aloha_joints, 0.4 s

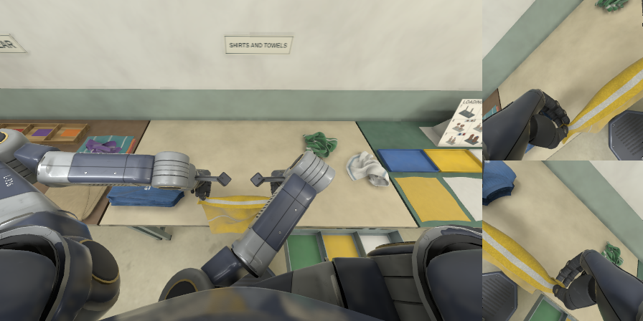R joints -89 68 94 132 -56 -87 -45, 319 -118 1128, -30 -2 -95, 95 8 -30, 4, tips 20 39 123, 21 58 125, 4 58 125, -12 52 122, -27 55 110. L joints 46 87 -102 131 60 -80 84, 321 122 1128, -30 3 -95, -95 9 30, 0, tips 11 -42 123, 21 -55 124, 4 -57 126, -13 -51 122, -28 -53 109. Torso joints 785. Base. Head 0 54. Camera 105 2 1636, 58 0 -81, 0 -100 0
[0.798, 1.524, -1.786, 2.292, 1.048, -1.400, 1.471, 0.00, 0.011, -0.042, 0.123, 0.021, -0.055, 0.124, 0.004, -0.057, 0.126, -0.013, -0.051, 0.122, -0.028, -0.053, 0.109, -1.556, 1.193, 1.648, 2.299, -0.985, -1.524, -0.787, 0.04, 0.020, 0.039, 0.123, 0.021, 0.058, 0.125, 0.004, 0.058, 0.125, -0.012, 0.052, 0.122, -0.027, 0.055, 0.110, 0.785, 0.000, 0.000, 0.000, 0.000, 0.950]

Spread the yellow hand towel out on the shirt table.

[0.796, 1.452, -1.911, 2.173, 0.864, -1.286, 1.438, 0.00, 0.017, -0.054, 0.118, 0.020, -0.048, 0.122, 0.004, -0.051, 0.123, -0.013, -0.051, 0.122, -0.028, -0.053, 0.109, -1.508, 1.111, 1.753, 2.173, -0.811, -1.396, -0.768, 0.00, 0.017, 0.052, 0.118, 0.020, 0.048, 0.122, 0.004, 0.055, 0.124, -0.012, 0.053, 0.122, -0.027, 0.055, 0.110, 0.788, 0.000, 0.000, 0.000, 0.002, 0.950]
